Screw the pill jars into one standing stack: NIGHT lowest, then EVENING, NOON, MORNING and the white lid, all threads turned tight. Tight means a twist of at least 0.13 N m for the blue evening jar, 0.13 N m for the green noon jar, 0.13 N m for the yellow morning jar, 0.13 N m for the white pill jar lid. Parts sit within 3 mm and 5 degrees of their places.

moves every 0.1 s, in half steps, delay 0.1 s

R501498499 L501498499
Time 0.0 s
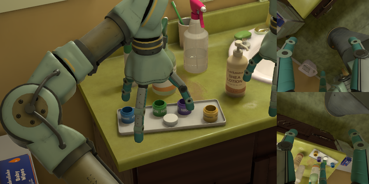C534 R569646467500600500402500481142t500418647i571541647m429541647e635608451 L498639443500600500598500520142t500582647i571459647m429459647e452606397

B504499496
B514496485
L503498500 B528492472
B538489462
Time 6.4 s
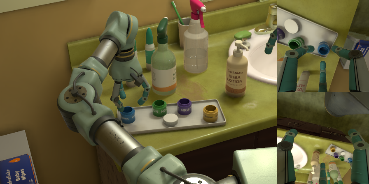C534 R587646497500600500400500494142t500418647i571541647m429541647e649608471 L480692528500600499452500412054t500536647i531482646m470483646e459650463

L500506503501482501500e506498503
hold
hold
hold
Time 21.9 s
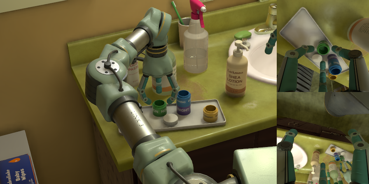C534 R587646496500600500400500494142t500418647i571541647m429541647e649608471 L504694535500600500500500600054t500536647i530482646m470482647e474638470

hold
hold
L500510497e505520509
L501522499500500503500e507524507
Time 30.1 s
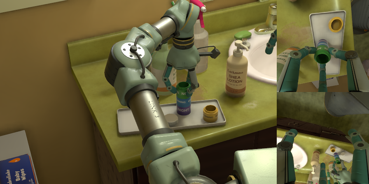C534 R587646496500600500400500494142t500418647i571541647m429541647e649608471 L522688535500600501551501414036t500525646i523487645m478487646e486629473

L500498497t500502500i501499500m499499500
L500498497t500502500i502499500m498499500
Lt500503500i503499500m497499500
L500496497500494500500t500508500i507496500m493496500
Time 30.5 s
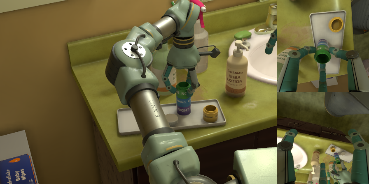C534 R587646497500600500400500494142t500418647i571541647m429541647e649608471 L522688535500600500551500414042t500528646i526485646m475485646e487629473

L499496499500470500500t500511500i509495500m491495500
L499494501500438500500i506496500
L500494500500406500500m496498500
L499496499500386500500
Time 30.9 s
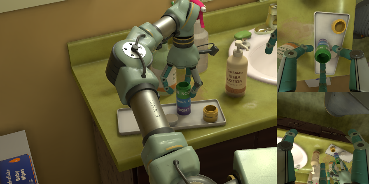C534 R587646496500600500400500494142t500418647i571541647m429541647e649608471 L522688535500600500568500426060t500538646i533481646m467481646e487629474

L500498497501376499500i501500500e500516506
L499498496501380499500t500497501i497501501m503502501
L500498497500412500500t500489501i491505501m510506501
L500496497500452500500m510506500
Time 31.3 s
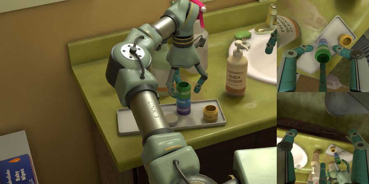C534 R587646496500600500400500494142t500418647i571541647m429541647e649608471 L522687535500600500599500485059t500538647i532481646m468481647e487630474

Lt500488500i490506500m510506500
Lt500491497i489506496m512507496
Lt500481491i477513488m524514487
L500500497500506500500t500478489i474515484m528516483
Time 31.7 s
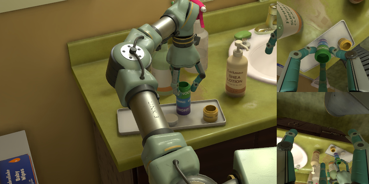C534 R587646496500600500400500494142t500418647i571541647m429541647e649608471 L522687535500600500600500498037t500527646i523487646m477486647e487631474

L499516496500534500500t500484493i481511491m521512489
L499532493500570500500i481511491m521513489
L498538491500610500500t500484493i480512490
L496542493499634501500t500480491i476514487m525515486
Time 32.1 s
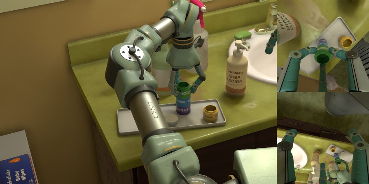C534 R587646496500600500400500494142t500418647i571541647m429541647e649608471 L522688535500600501597500476036t500526646i523487645m478487646e486631474

L496540493497640503500t500476489i471517483m529518482
L496538496497632503500t500471485i465520477m535521476
L496538496496610501500t500470484i464522475m537522474
L494538497496586501500m538521473
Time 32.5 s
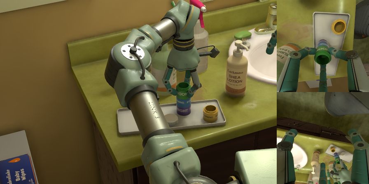C534 R588646496500600500400500495142t500418647i571541647m429541647e649608471 L522689535500600502555501416035t500525645i521485644m476488645e486630474

L493536498497554500500t500470484i466523475
L494536500499530501500
hold
hold
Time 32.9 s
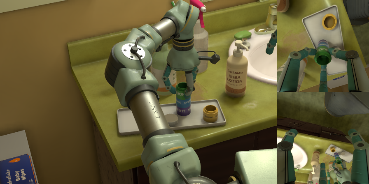C534 R588646496500600500400500494142t500418647i571541647m429541647e649608471 L522689535500600501527501404035t500525645i519484644m475489645e486630474

hold
L496522498497500500500t500477489i474519484m532516482
L497510497t500492497i490507496m512506496
L499504499499498501500t500501500i500500501m500500501
L500500497t500502500i501499500m499499500
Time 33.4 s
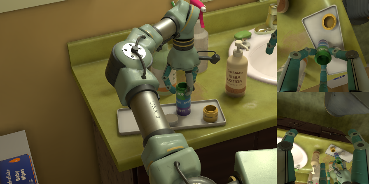C534 R587646496500600500400500494142t500418647i571541647m429541647e649609471 L522689535500600501527500404036t500525645i519484644m475488645e487629474

L500498494t500503500i502498500m498499500
L499496493500496500500t500503500i503498500m498498500
L499484493500474500500t500510501i511496501m493494501
L500468492500446500500i513496502m493493501
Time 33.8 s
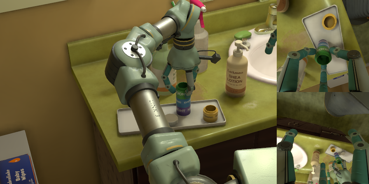C534 R587646497500600500400500494142t500418647i571541647m429541647e649608471 L522689535499600500528500404043t500530645i522483644m472487645e486629473

L508454488500414500500i510498502m495495501
L519448485501390499500t500501501i502502501m502499500
L538454482501372499500t500494500i492506499m509504499e520490504
L552462480500362500500t500498500i498502500m503501500e528494507
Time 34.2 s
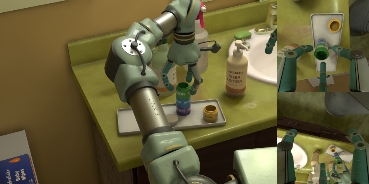C534 R587646496500600500400500494142t500418647i571541647m429541647e649608471 L523683533500600500563500422060t500538646i533480646m467481646e487626472

L563478477500358500500t500493499i492505498m508505498e531506513
L568492476500358500500t500502501i503499501m497498501
L566508474500360500500
L558520474500360500500
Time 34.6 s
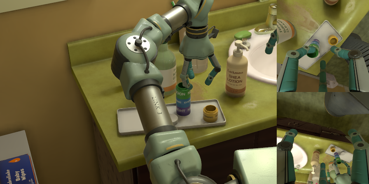C534 R587646496500600500400500494142t500418647i571541647m429541647e649608471 L534679530500600500600500501048t500533646i528484646m472484646e492625474

L543536476500358500500m498499500
L531548480500356500500
L518558484501360499500
L505558487501366499500
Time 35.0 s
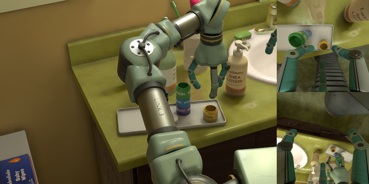C534 R587646496500600500400500494142t500418647i571541647m429541647e649608471 L541684527500600500576500565055t500536647i531483647m469482647e493629475

L499550490500388500500
L495538494500416500500
L496522496500448500500
L497510497500472500500
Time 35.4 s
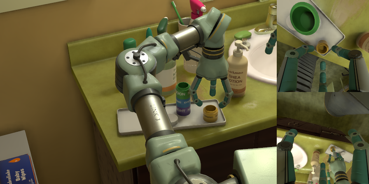C534 R587646496500600500400500494142t500418647i571541647m429541647e649608471 L541693525500600500518500598055t500536647i531483647m469482646e490637477

hold
hold
hold
L500510497
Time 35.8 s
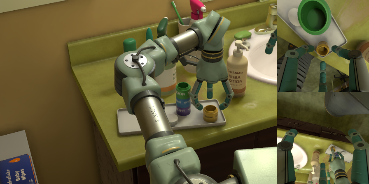C534 R587646496500600500400500494142t500418647i571541647m429541647e649608471 L541694525500600500506500600055t500536647i531483647m469482646e490638477

L502524496501500501500
L502538496
L500542497
L499536499
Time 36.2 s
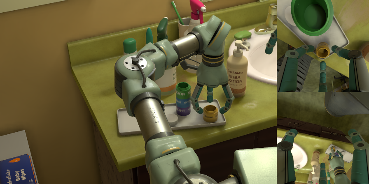C534 R587646496500600500400500494142t500418647i571541647m429541647e649608471 L541698525499600500506500600055t500536647i531483647m469482646e489640477

L499524499t500495500i496502500m503502500
L500512497t500488500i490505500m510506500
Lt500490497i489506496m510506497
Lt500497500i498501500m502501500
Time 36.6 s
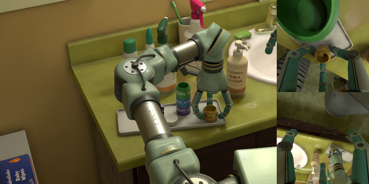C534 R587646496500600500400500494142t500418647i571541647m429541647e649608471 L541703525499600500506500600040t500527647i524486647m475486646e489644478

Lt500495499i495503499m504502499
Lt500484495i482510493m518510493
Lt500473487i468518481m532518482
Lt500469483i463521474m536521475
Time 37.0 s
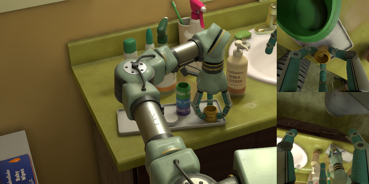C534 R587646496500600500400500494142t500418647i571541647m429541647e649608471 L541703525499600500506500600037t500525647i523486646m476486646e489644478

L500494497t500473486i467520478m533519479
L500484497t500476488i470518481m530517482
L500472497501496499500t500477489i472518483m529516483
L497458497501474499500t500478490i473517484m527516485
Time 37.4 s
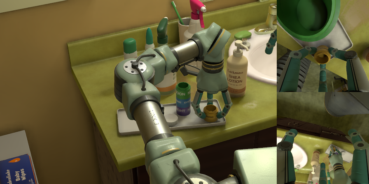C534 R587646496500600500400500494142t500418647i571541647m429541647e649608471 L541702525499600500506500600036t500524646i523486646m477487646e489643478

L496450498500448500500t500479490m527515485
L493440501500416500500i474516485m526515485e507484499
L491436502500392500500t500480491m526515486
L489434502500374500500
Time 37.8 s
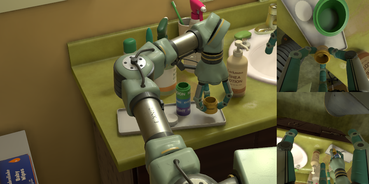C534 R587646496500600500400500494142t500418647i571541647m429541647e649608471 L540693525500600500467500594036t500525646i523486646m477486646e489639477

L486434502500362500500
L481434506500356500500
L477436508501354499500i475515486m525514486
L471442510501354499500
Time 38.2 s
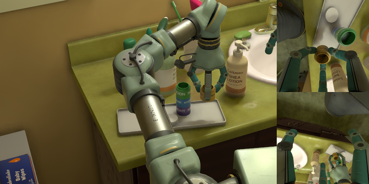C534 R587646496500600500400500494142t500418647i571541647m429541647e649608471 L538684526500600500414500551036t500525646i523486646m477487646e489636477

L467448511500354500500
L463460515500354500500
L460470518500356500500
L457482518501358501500e501514504
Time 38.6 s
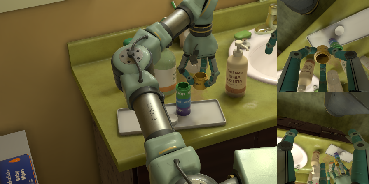C534 R587646496500600500400500494142t500418647i571541647m429541647e649608471 L532675529500600500408500460036t500525646i523486646m477487646e489633476

L455492517501364501500
L457500515500374500500
L461504514500390500500
L470504511501416499500
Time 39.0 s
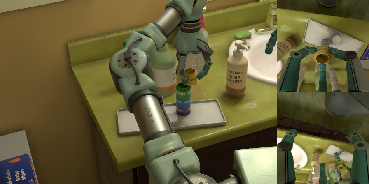C534 R587646496500600500400500494142t500418647i571541647m429541647e649608471 L525674532500600500452500412036t500525646i523486646m477486646e488636476

L480506508501442501500
L489502502501468501500
L494500500500484500500
L499498499
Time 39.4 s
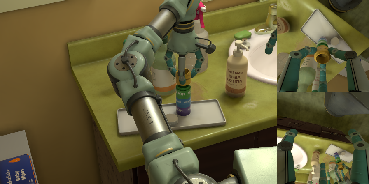C534 R587646496500600500400500494142t500418647i571541647m429541647e649608471 L522676534499600500485500401036t500525646i523486646m477486646e487638476

hold
hold
hold
L501506499500482500500
L501512499500466500500
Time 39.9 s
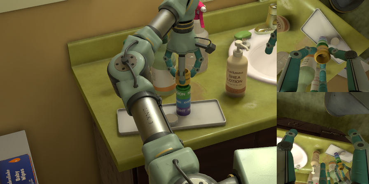C534 R587646496500600500400500494142t500418647i571541647m429541647e649608471 L522676534500600500486500401036t500525646i523486646m477486646e487638476

L501518499500462500500
L503518497500472500500
L500516497
L500512497500500500500
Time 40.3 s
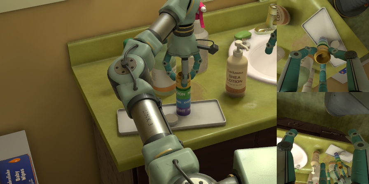C534 R587646497500600500400500494142t500418647i571541647m429541647e649608471 L522679534500600500505500400036t500525646i523486646m477486646e487641477

L499508496500534500500
L499506496500570500500
L499506496500610500500
L499506499500636500500
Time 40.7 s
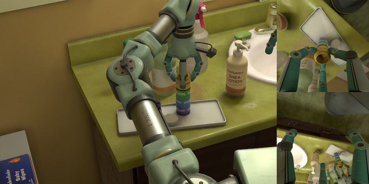C534 R587646496500600500400500494142t500418647i571541647m429541647e649608471 L522680534500600500475500403036t500525646i523486646m477487646e486640476

L499506499500652500500
L499506499499658501500
L499508499499658501500
L499508499499658501500
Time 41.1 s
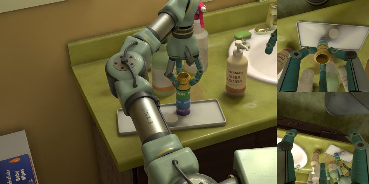C534 R587646496500600500400500494142t500418647i571541647m429541647e649608471 L522680534500600501416500446036t500525646i523486646m477487646e486637476

L499508499500658500500
L499508499500658500500i475516486m526514486e504496502
L499508499500658500500
L500508500499658501500
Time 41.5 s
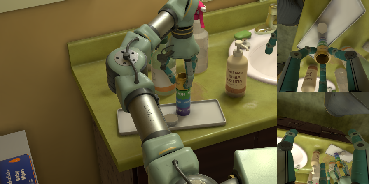C534 R587646496500600500400500494142t500418647i571541647m429541647e649608471 L522680535500600501405500532036t500525646i523486646m477487646e486634475

L500508500499658501500
L500510500499658501500
L501510499500658500500
L501510499500658500500
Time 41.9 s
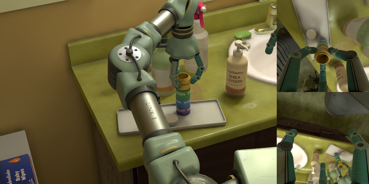C534 R587646496500600500400500494142t500418647i571541647m429541647e649608471 L522680535500600500476500597036t500525646i523486646m477487646e487631474

L501510499500658500500
L500510497499658501500
L500510497499658501500
L502510496499658501500
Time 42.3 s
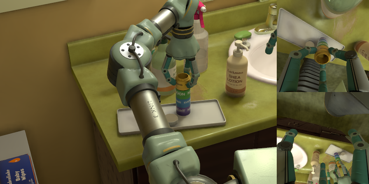C534 R587646496500600500400500494142t500418647i571541647m429541647e649608471 L522680535500600500551500586036t500525646i523486646m477487646e487629474

L502510496500658500500
L502510496500658500500
L499510496500658500500
L499510496499656501500
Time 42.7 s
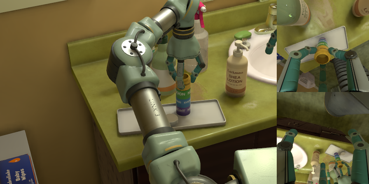C534 R587646496500600500400500494142t500418647i571541647m429541647e649608471 L522680535500600501599500515036t500525646i523486646m477487646e487627473

L499512496499648501500
L500510494499634501500e504508504
L499510496499612501500
L499510496499586501500
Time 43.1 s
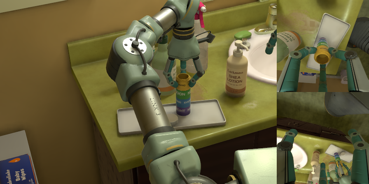C534 R587646496500600500400500494142t500418647i571541647m429541647e649608471 L522680534500600501573501432036t500525646i523486646m477487646e487626473

L499510496497554500500
L500510497
hold
L500510497500504500500
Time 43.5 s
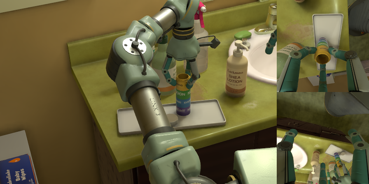C534 R587646496500600500400500494142t500418647i571541647m429541647e649608471 L522680534500600500556500417036t500525646i523486646m477487646e488626473

hold
hold
hold
L500506497499500501500t500490496i487509494m514507494
L500502497499498501500t500499500i499500500m501500500
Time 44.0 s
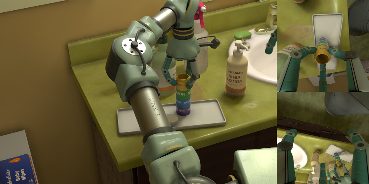C534 R587646496500600500400500494142t500418647i571541647m429541647e649608471 L522680534500600501555501417036t500525646i523486646m477487646e487626472

L500500497t500502500i501499500m499499500
L500498497500498500500t500503500i502499500m498499500
Lt500504500i503499500m497499500
L502496496500494500500t500509500i507497500m493497500
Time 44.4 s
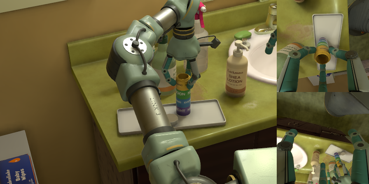C534 R587646497500600500400500494142t500418647i571541647m429541647e649608471 L522680534500600500556500417040t500527646i525485646m475485646e488625472

L500496497500474500500t500511500i509495500m489494500
L499494499500446500500i507496500m493496500
L497494500500418500500
L499496499500400500500
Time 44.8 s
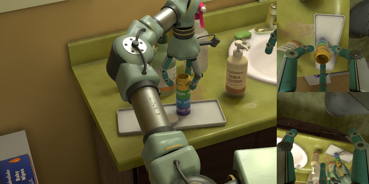C534 R587646496500600500400500494142t500418647i571541647m429541647e649608471 L522680534500600500566500425060t500537646i532481646m466481646e488625472

L499496499500392500500
L500498497501394499500t500497500i497502500m503502500
L500498497501422499500t500489500i490506500m510505500
Lt500489500
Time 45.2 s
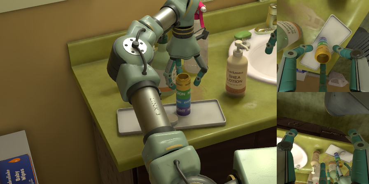C534 R587646496500600500400500494142t500418647i571541647m429541647e649608471 L522680535500600500598500480059t500537646i533481646m467481646e487626473

Lt500489500i490506500m509505500
Lt500497499i496502499m504502499
Lt500486495i483510492m517510493
Lt500475488i469518481m530518482
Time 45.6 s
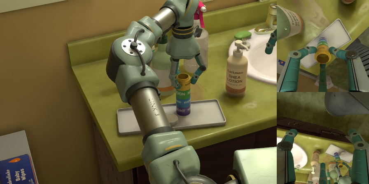C534 R587646496500600500400500494142t500418647i571541647m429541647e649608471 L522680535500600500600500492040t500527646i524486647m475485646e487626473

Lt500469483i463522473m537522474
L500500497500506500500
L500516494500532500500t500471484i465520475m535520476
L498536491500564500500i465520476m534520477
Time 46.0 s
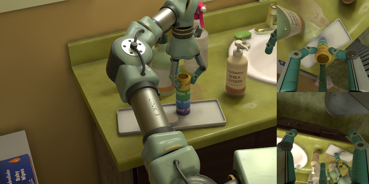C534 R587646496500600500400500494142t500418647i571541647m429541647e649608471 L522680535500600500600500490035t500525645i523487645m477486645e487627473

L498542491500598500500t500473485m533520477
L496544493499620501500t500473485m534521477
L496542496497626503500t500472485i464521475m534521476
L497542497496620504500
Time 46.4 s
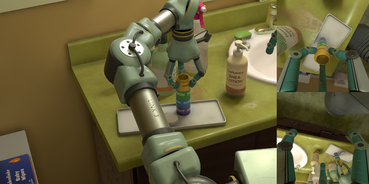C534 R588646496500600500400500494142t500418647i571541647m429541647e649608471 L522681534501600502586501449035t500525644i523487645m478486644e486627472

L496540498494600503500
L496540498496578501500
L494540500496550501500
hold
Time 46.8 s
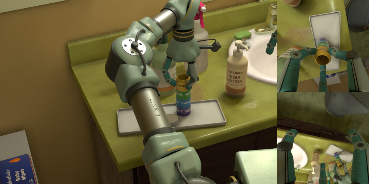C534 R588646496500600500400500494142t500418647i571541647m429541647e649609471 L522681534500600502538501408035t500524644i520485644m475487644e487626472

hold
hold
hold
L497518497497500500500
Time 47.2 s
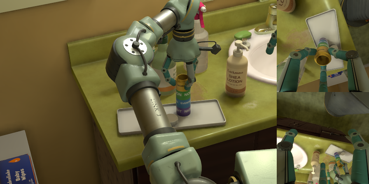C534 R588646496500600500400500494142t500418647i571541647m429541647e649609471 L522681534500600501532501405035t500524644i520485644m475488644e487626472

L500500497497498500500
L500492497
L503486497499498501500
L509484498500494500500
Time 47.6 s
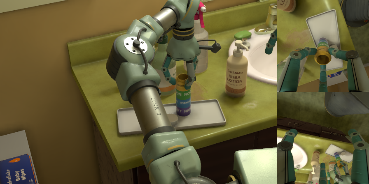C534 R587647497500600500400500494142t500418647i571541647m429541647e649608471 L522681534500600500533500406035t500525644i521486644m476487644e488625472

L519482497500490500500t500471484i465521474m536521475
L524484500501484499500
L528490501500482500500
L525498504501482501500
